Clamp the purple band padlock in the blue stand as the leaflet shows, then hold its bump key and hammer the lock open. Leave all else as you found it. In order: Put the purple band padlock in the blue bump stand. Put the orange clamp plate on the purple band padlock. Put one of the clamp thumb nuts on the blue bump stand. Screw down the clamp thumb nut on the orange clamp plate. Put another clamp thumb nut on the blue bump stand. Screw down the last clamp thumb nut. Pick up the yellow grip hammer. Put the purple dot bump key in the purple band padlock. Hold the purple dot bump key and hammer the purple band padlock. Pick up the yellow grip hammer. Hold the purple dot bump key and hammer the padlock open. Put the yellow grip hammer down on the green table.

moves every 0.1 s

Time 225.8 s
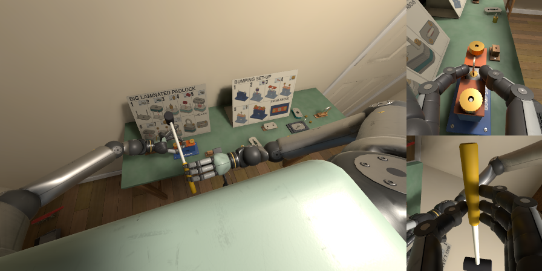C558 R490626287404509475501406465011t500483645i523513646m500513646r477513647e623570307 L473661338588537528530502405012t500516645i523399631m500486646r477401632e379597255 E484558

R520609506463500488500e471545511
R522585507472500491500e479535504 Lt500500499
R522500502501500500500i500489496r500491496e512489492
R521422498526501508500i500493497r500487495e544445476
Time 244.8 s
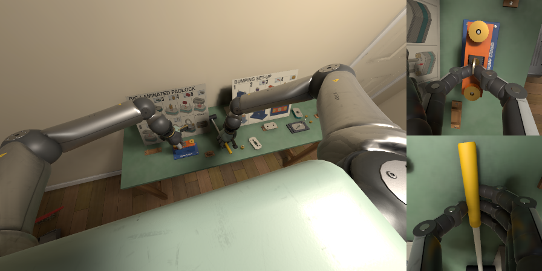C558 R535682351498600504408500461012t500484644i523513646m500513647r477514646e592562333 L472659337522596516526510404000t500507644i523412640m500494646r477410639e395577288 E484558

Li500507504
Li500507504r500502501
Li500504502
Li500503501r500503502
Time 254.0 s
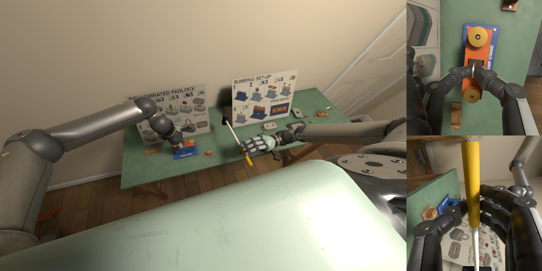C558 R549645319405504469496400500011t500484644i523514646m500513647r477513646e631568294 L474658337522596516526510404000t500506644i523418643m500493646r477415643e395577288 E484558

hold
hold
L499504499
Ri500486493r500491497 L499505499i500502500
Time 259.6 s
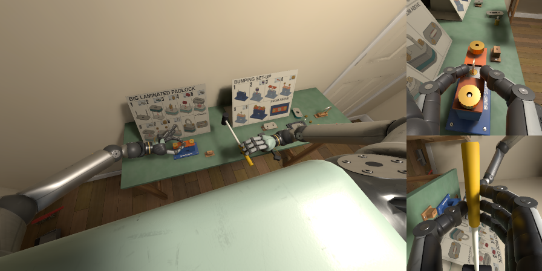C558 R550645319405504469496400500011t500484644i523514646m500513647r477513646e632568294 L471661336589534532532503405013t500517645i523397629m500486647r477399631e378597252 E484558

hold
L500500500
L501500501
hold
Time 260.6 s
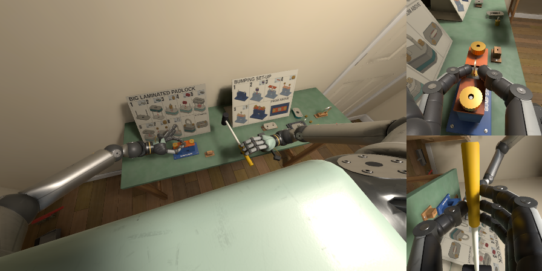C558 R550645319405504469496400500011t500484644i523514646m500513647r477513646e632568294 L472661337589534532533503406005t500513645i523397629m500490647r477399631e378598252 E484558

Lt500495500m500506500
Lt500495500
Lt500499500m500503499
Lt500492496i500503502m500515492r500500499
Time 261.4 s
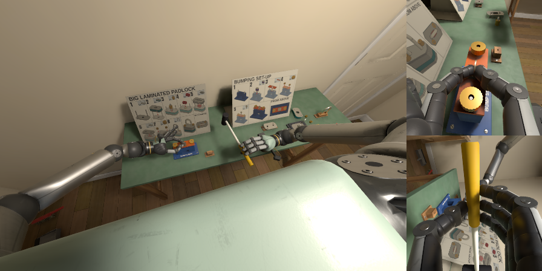C558 R550645319405504469496400500011t500484644i523514646m500513647r477513646e632568294 L472661337589534532533503406000t500508644i523404634m500495646r477407637e378598252 E484558

Lt500480489i500507505r500503502
R494498496 Li500507504
R486498491502500500500 Li500507504
R477498486e499500502 Li500507504r500499499
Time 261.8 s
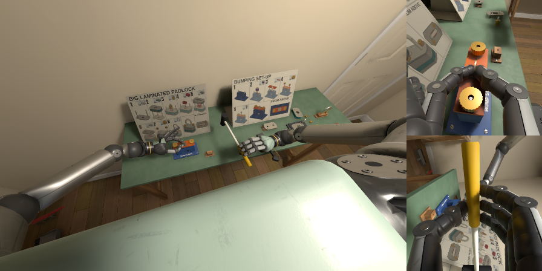C558 R547645318405505469496400499011t500484644i523514646m500513647r477513646e632568293 L472661337588534532533503406000t500508644i523412640m500495646r477413641e378598252 E484558

R470497482503499500500e498500504 Li500507504
R464496478504499500500e497501505 Li500507504
R460496475504499500500e497505503
R457496473504499501500e495508505 Li500504502
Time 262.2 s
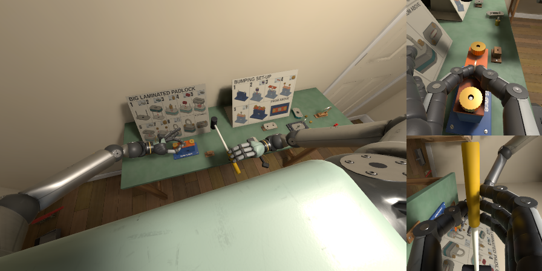C558 R532644309406506467496400495011t500484644i523514646m500513647r477513646e631568295 L472661337589534532533503406000t500508644i523420644m500495646r477415643e378598252 E484558

R455496471504499501500
R456495472504500500500
R459495473504500500500
R462496475
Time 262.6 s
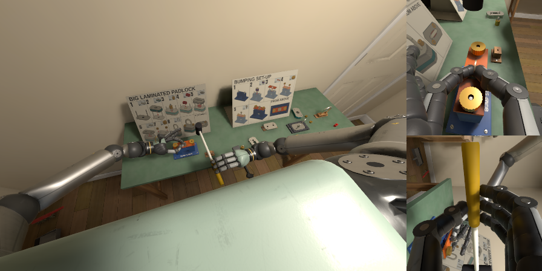C558 R513643297406507467496401490011t500484644i523514646m500513647r477513646e628573297 L472661337589534532533503406000t500508644i523422645m500495646r477416643e379598252 E484558

R465498479502500500500
R469501484502500500500
R472503489
R476503493
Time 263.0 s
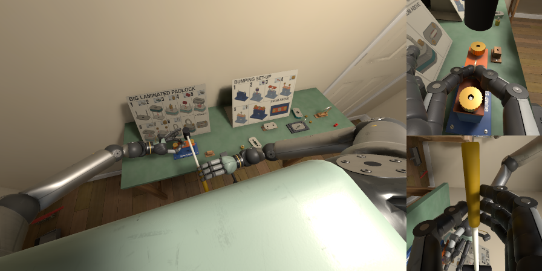C558 R499643291406507467497401488011t500484644i523514646m500513647r477513646e623581301 L472661337589534532533503406000t500508644i523422645m500495646r477416643e379598252 E484558

R482503495
R488502496
R495500497
hold
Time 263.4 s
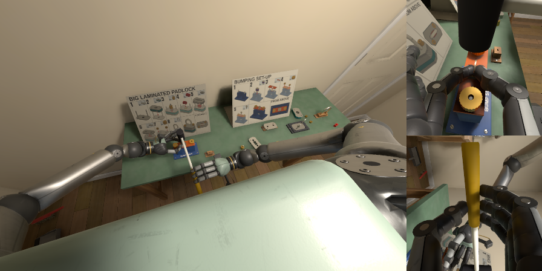C558 R494644289406507467496401488011t500484644i523514646m500513647r477513646e620584302 L472661337589534532533503406000t500508644i523422645m500495646r477416643e379598252 E484558

R500499499
hold
L499499499500503500500
L499499501500510500500
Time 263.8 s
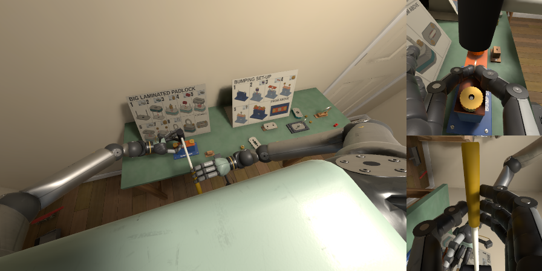C558 R493644289406508467496401488011t500484644i523514646m500513647r477513646e620584303 L472661337590534529529503404000t500508644i523422645m500495646r477416643e379598253 E484558

L499499501500511500500
L499499500500506500500
hold
hold
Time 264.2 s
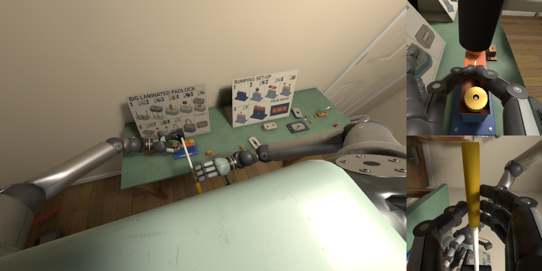C558 R493644289406507467496401488011t500484644i523514646m500513647r477513646e620584302 L472661337592534521521503402000t500508644i523422645m500495646r477416643e380596259 E484558

L499499500500501500500
L499499501500502500500
hold
hold
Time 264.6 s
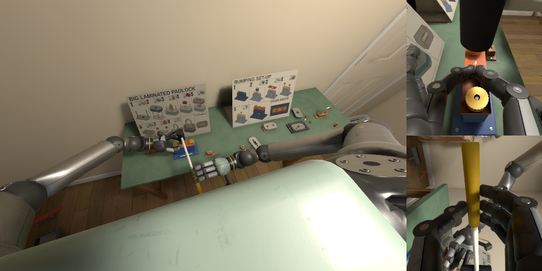C558 R493644289406508467496401488011t500484644i523514646m500513647r477513646e620584303 L472661338592534519520503402000t500508644i523422645m500495646r477416643e381596260 E484558

L499499501501502500500
L499499503501504500500
hold
hold
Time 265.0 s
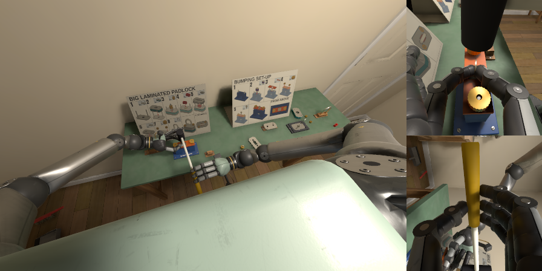C558 R493644290406508467496401488011t500484644i523514646m500513647r477513646e620584303 L472661338593534516516503401000t500509644i523422645m500496646r477416643e382595263 E484558

hold
R504475495508501504500e510484498
R506447491517501508500
R497421496526501511500
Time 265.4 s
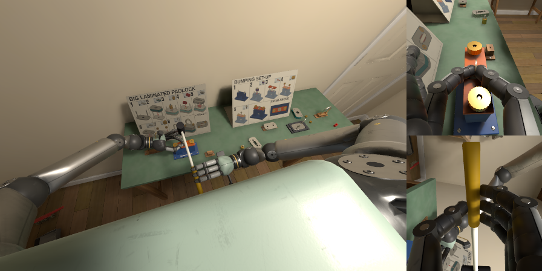C558 R495629288405506469503404472011t500484644i523514646m500513647r477512646e624578301 L472661338593534516516503401000t500509644i523422645m500496646r477416643e382595263 E484558

R488418501528500511500
R491477498508499503500
R500548495484500495500
R507589499471500491500i500489496r500488495e476541511
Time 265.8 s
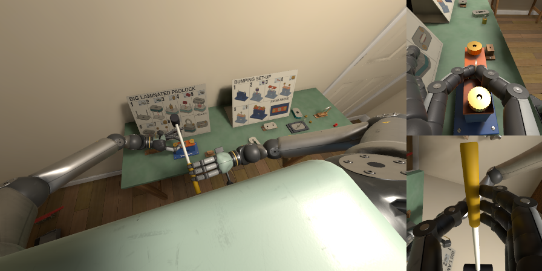C558 R493629288405505469504404472011t500484644i523514646m500513647r477513646e626575301 L472661339593534516516504401000t500509644i523422645m500496646r477416643e382595263 E484558

R510603504466500489500e469548510 Lt500478488m500531479
R510589506471500490500e471543504
R510516501495500498500i500487495r500490496e499503499
R510438497521501506500i500491496r500484494e530458493
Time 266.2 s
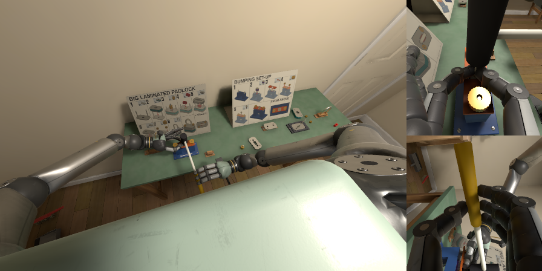C558 R497649289405504468498400493011t500484644i523514646m500513647r477513646e617589302 L472661338593534516516503401000t500509644i523422645m500496646r477416643e382595262 E484558

R507420493526501507500
R499476493508500502500i500486495r500491497
R492529496490499497500
R492530499i500488495r500489495
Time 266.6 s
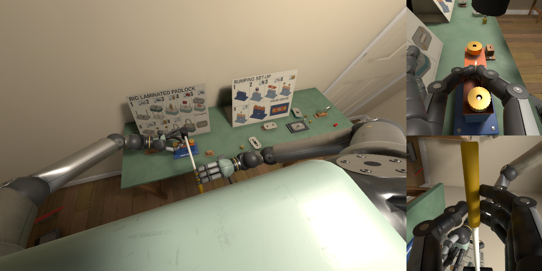C558 R496643288405505468499401487011t500484644i523514646m500513647r477513646e622581301 L472661339593534516516504401000t500509644i523422645m500496646r477416643e382595263 E484558

R497510500497500499500
hold
hold
R500499499
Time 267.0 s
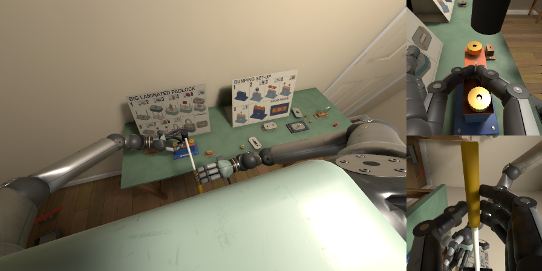C558 R496643288405505468498401488011t500484644i523514646m500513647r477513646e621583302 L472661338593534516516504401000t500509644i523422645m500496646r477416643e382595263 E484558

hold
R499499500
R499500500
hold
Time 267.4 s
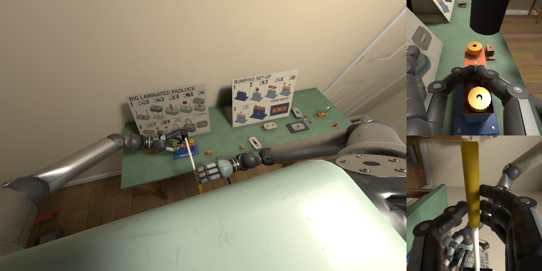C558 R496644288405505468498401488011t500484644i523514646m500513647r477513646e621583302 L472661338593534516516504401000t500509644i523422645m500496646r477416643e382595263 E484558

hold
R503475500508498503500
R503449501516496506500
R490425502524497508500
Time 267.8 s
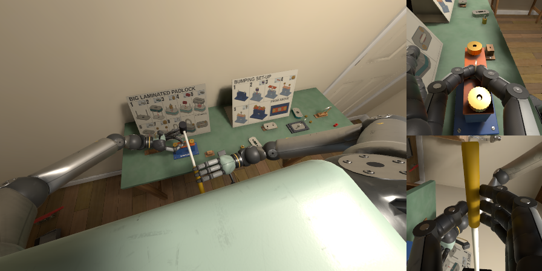C558 R496629288406505466504404473011t500484644i523514646m500513647r477512646e625577301 L472661338593534516516503401000t500509644i523422645m500496646r477416643e382595263 E484558

R478423501526498509500e506474504
R484478496508499503500
R498549495484500495500
R510589501471501491500 Lt500478487m500530480
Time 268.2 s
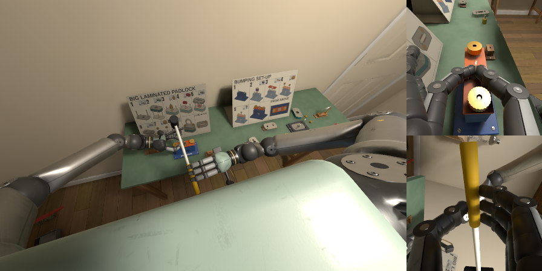C558 R492630288406505465505404474011t500484644i523514646m500513647r477513646e624576303 L472661339593534516516504401000t500509644i523422645m500496646r477416643e382595263 E484558

R516599507468500489500
R518592509470500490500e471543503
R518523504492500497500
R518445499518501505500i500493497r500483494
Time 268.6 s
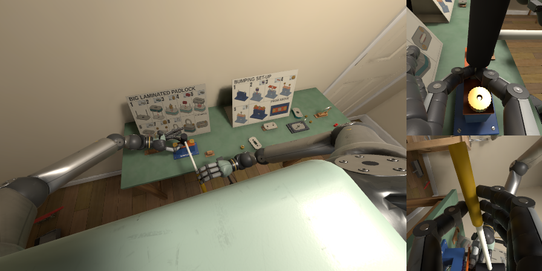C558 R500651290407504464497400498012t500484644i523512645m500513647r477514646e616589303 L472661338593534516516503401000t500509644i523422645m500496646r477416643e382595262 E484558

R516415495528501508500
R501462493513500504500i500487495r500490496
R485522493493499498500
R484531497490499497500i500489496r500488496
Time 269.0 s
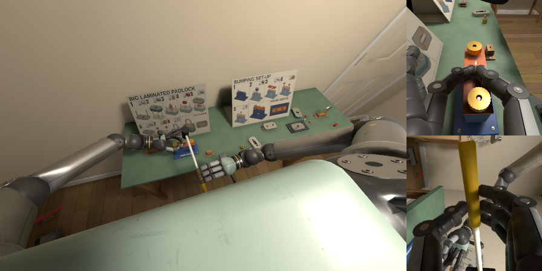C558 R498642288407504464500401488011t500484644i523513646m500513647r477513646e623580302 L471661339593534516516504401000t500509644i523422645m500496646r477416643e382595263 E484558

R493511500496500499500 L499499501500500500500
R499501499
L499499501
hold
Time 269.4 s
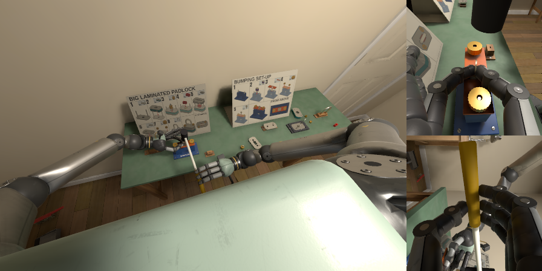C558 R498643288407504464500401489011t500484644i523513646m500513647r477513646e621583302 L472661339593534516516503401000t500509644i523422645m500496646r477416643e382595263 E484558

hold
R500476499508500501500
R498449499515501503500e517469496
R487429500522501506500
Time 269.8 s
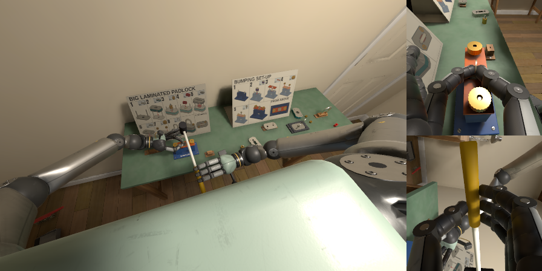C558 R497629288406507466502403475011t500484644i523514646m500513647r477513647e625576301 L472661338593534516516503401000t500509644i523422645m500496646r477416643e382595263 E484558

R478429499523500507500
R485485496506499502500
R498549495484500495500
R509586502472500491500e476539510
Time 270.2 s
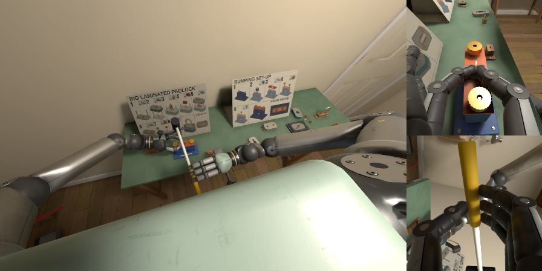C558 R493631288406507465501402478011t500484644i523513646m500513647r477513647e624576303 L472661339593534516516503401000t500509644i523422645m500496646r477416643e382595263 E484558

R514595508469500490500e471544508
R516594511470500490500e469546503
R516531505490501496500e495510498
R517450498516501504500i500495498r500479491e530460492
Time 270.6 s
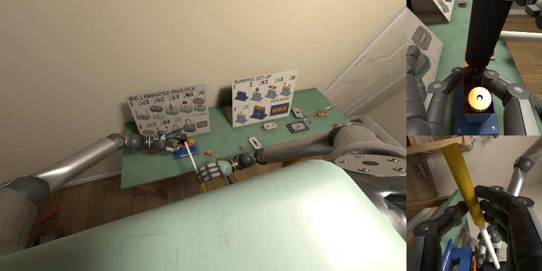C558 R500654291407505464494400502012t500484644i523511645m500514647r477517648e615590304 L472662338593534516516503401000t500509644i523422645m500496646r477416643e382595263 E484558

R517413493528500507500i500497499r500478491e544437485
R502455492514500504500i500489496r500488495
R486512494496500499500i500486495r500491497
R484526497491500498500i500488495r500489495
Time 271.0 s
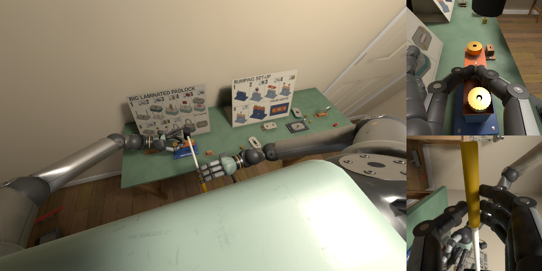C558 R499642289407507465496401490011t500484644i523514646m500513647r477513646e623578302 L471661339593534516516504401000t500509644i523422645m500496646r477416643e382595264 E484558

R493510499
Lt500477487m500529481
R501500498
R500497499502500500500 L499499500
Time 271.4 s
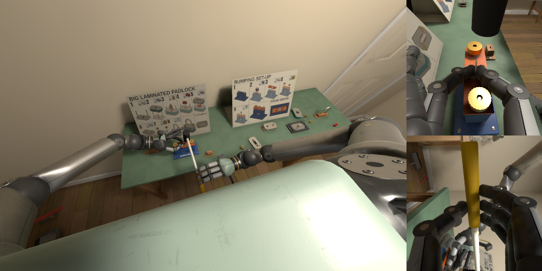C558 R498643288407507465496400491011t500484644i523514646m500513647r477513646e621581303 L472661339593534516516504401000t500509644i523422645m500496646r477416643e382595263 E484558

R499478500509498501500 L500499498500494500500
R497454499518497503500 L500499495500488500500
R483427499527498507500 L500499495500490500500
R470418498529499509500 L500499496500496500500
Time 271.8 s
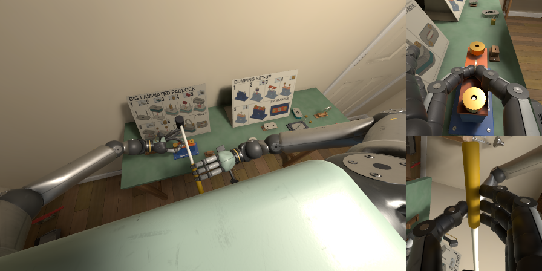C558 R493620288407511465504407463011t500484644i523514646m500513647r477513646e626572301 L472661338590534527528503404000t500508644i523422645m500495646r477416643e380597256 E484558

R478470496511499504500e494498510
R496542494487500496500e484522512
R511584500472501491500e479536509
R519596506468501489500
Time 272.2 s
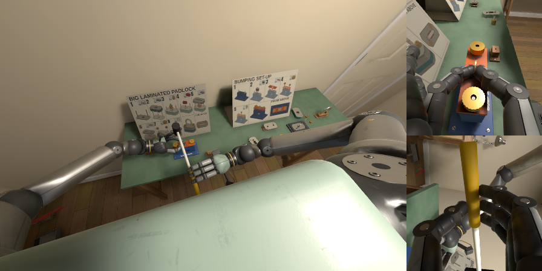C558 R493639288408510463497402483011t500484644i523514646m500513647r477513646e621578305 L472661337590534527528503404000t500508644i523422645m500495646r477416643e380597255 E484558

R523595510469500489500
R524538506488500496500
R524457500515500504500i500492497r500484494
R523413496528500508500i500495498r500482493
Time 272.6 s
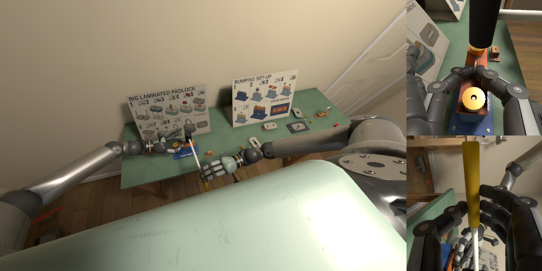C558 R503642290408510462495401486011t500484644i523514646m500513647r477512645e622580302 L472661337590534527528503404000t500508644i523422645m500495646r477416643e379597254 E484558

R504453493515500504500i500488496r500490497
R481516492495500498500e483519514
R477533495489500497500
R489515499
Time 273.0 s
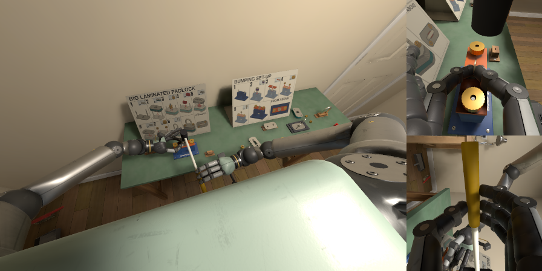C558 R498643288408510462494401488011t500484644i523514646m500513647r477513646e622579303 L472661337590534527528503404000t500507644i523422645m500495647r477416643e380597254 E484558

Lm500532480
hold
hold
R499500499
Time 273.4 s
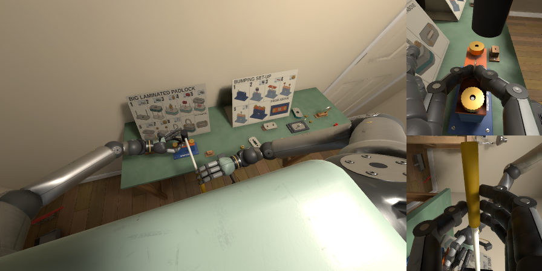C558 R498643288408510462494401488011t500484644i523514646m500513647r477513646e621579304 L472661337590534527528503404000t500507644i523422645m500494647r477416643e379597255 E484558

R498491499503500502500
R497469499510501505500
R491444499518501508500
R478419500527500511500
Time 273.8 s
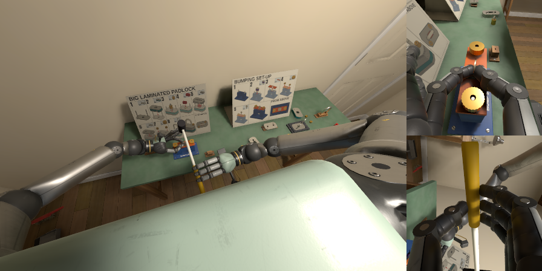C558 R495626288407509465502405470011t500484644i523514646m500513647r477513646e625574301 L472661337590534527528503404000t500507644i523422645m500494647r477416643e379597255 E484558

R473433498523500509500
R486499494501500501500e490507510
R502564495479500493500r500488495
R514594502469500490500
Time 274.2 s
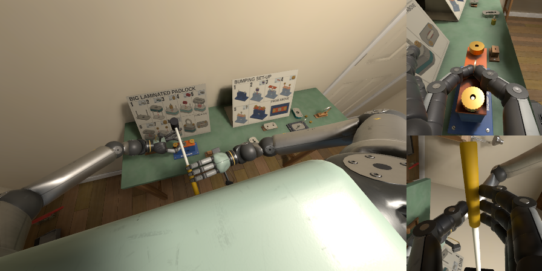C558 R492633288407508464501403477011t500484644i523513646m500513647r477513647e623576304 L472661337590534527528503404000t500507644i523422645m500494647r477416643e380597255 E484558

R520599508467500489500
R521574508476500491500
R521497502501500500500e511487496
R522427498524501507500i500494497r500482493e540444486
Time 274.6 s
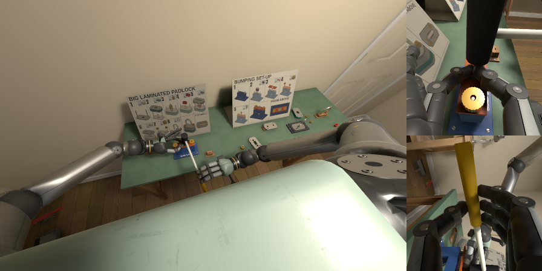C558 R501647290407507463496400493011t500484644i523514646m500513647r477513646e618585304 L472661337590534527528503404000t500507644i523422645m500494647r477416643e379597254 E484558

R513427494524501507500i500492497r500485494e535448485
R492490491504500501500i500487495r500490496
R480531494490499497500
R485524498492499498500 Lt500480489m500533479
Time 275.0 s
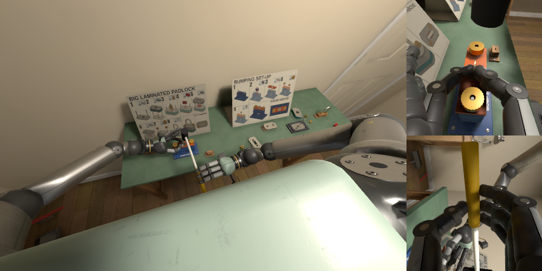C558 R498643288407507463497401488011t500484644i523514646m500513647r477513646e622579303 L472661337590534527528503404000t500507644i523422645m500494647r477415643e379597255 E484558

R495506499498500499500
hold
hold
hold
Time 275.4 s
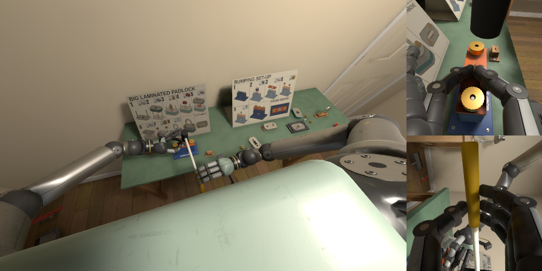C558 R498643288407508463496401489011t500484644i523514646m500513647r477513646e621580304 L472661337590534527528503404000t500507644i523422645m500494647r477415643e379597255 E484558

R500476499509500502500
R498449499519500503500
R484423499527500506500
R473420499527500509500
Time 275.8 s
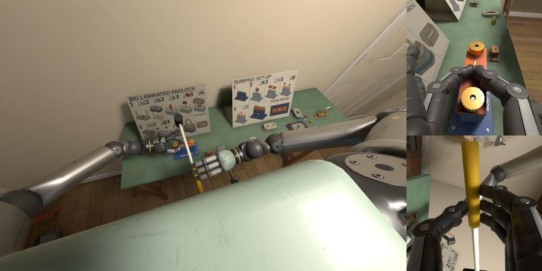C558 R493619288407512466503408460011t500484644i523514646m500513647r477513646e627571301 L472661337590534527528503404000t500507644i523422645m500494647r477415643e379597255 E484558

R482479495507500503500
R497549494484500495500e483524513
R511587501471500491500e477536513
R519598508468500490500e473542509
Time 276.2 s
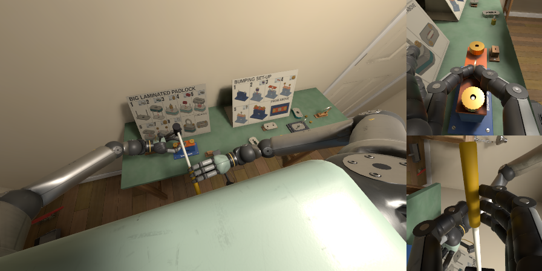C558 R493640288407510464495401484011t500484644i523514646m500513647r477513646e621578305 L472661337590534527528503404000t500507644i523422645m500494647r477415643e380597255 E484558

R521592509470500490500
R522523504493500497500
R522441499520501505500i500493497m500486494r500483493
R518416495527501508500
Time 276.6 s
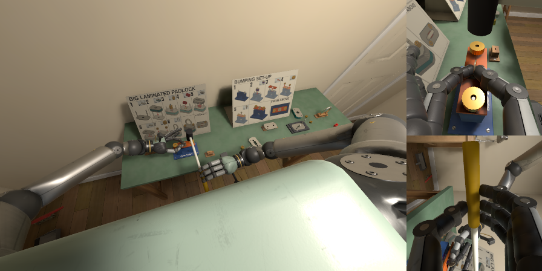C558 R503639290407510464495402483011t500484644i523514646m500513647r477512646e623578302 L472661337590534527528503404000t500507644i523422645m500494647r477415643e379597254 E484558

R498468491510500503500i500487495r500490496
R481527493492499497500
R483530497491499497500e478526516
R493511499497500499500e491508508
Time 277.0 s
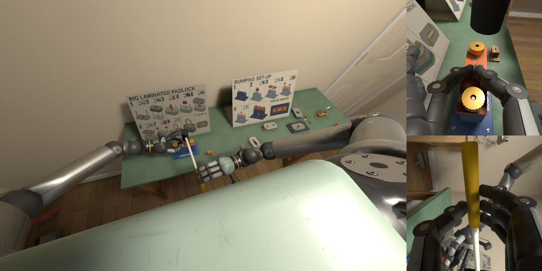C558 R498643288408511463494401487011t500484644i523514646m500513647r477513646e622579303 L472661337590534527528503404000t500507644i523422645m500494647r477415643e380597254 E484558

R499500498
hold
Lm500533478
hold
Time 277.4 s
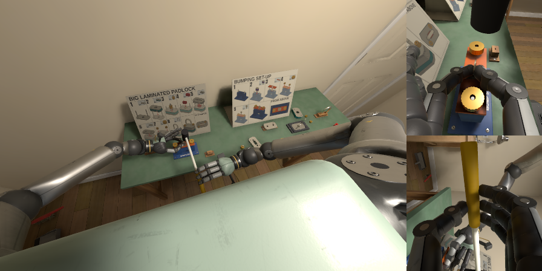C558 R498643288408511463494401487011t500484644i523514646m500513647r477513646e621579304 L472661337590534527528503404000t500507644i523422645m500494647r477415643e379597255 E484558

R499484499505500502500
R499461499512499504500
R488435499521499506500
R473414499528499509500
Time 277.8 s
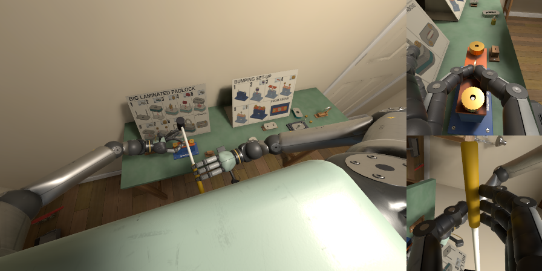C558 R494623288407512465500406466011t500484644i523514646m500513647r477513646e626571302 L472661337590534527528503404000t500507644i523422645m500494647r477415643e379597255 E484558

R475451496516499506500
R490523493493500498500e486516512
R506576497476501492500i500490496r500487495e479532512
R517594506469500490500e476539509
